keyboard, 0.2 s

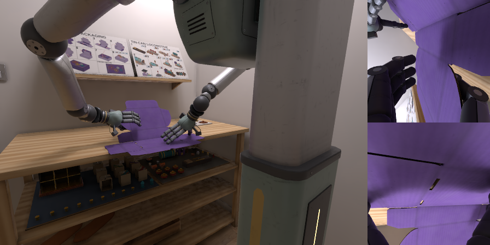R -33 252 922, -50 81 30, -59 -7 -81, 126, tips 0 -103 124, 23 103 128, 0 102 129, -23 103 128. L -255 177 917, 71 32 63, -66 62 42, 45, tips 0 32 145, 23 -31 147, 0 -31 147, -23 -31 147. Base. Camera 1059, 0 18 98, 100 -1 0

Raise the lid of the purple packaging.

R> j1 L> d6 r3 s10 i5 e4 j5 x3
